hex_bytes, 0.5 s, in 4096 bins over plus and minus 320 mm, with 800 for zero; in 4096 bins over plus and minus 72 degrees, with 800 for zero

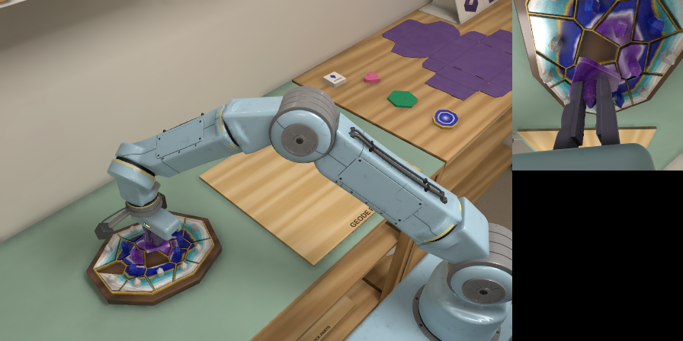R -223 788 647, 0 100 -1, -80 1 60, 12. Base. Camera 884, 0 68 73, 100 0 0

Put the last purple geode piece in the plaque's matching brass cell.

82380F8237FD80180AE70800800800
